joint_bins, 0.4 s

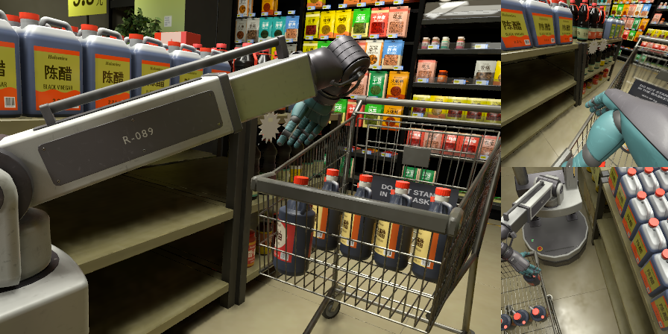R joints 31 110 135 45 -104 -28, 592 -156 866, -24 45 -86, 92 38 -6, 93, tips 15 -10 122, 21 103 119, 4 105 123, -13 105 119, -28 101 98. Torso joints 323. Camera -180 -579 966, 82 54 -19, 56 -82 7

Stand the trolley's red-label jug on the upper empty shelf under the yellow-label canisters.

145 105 162 133 123 101 255 128 128 128 128 128 128 128 128 128 128 128 128 128 128 128 128
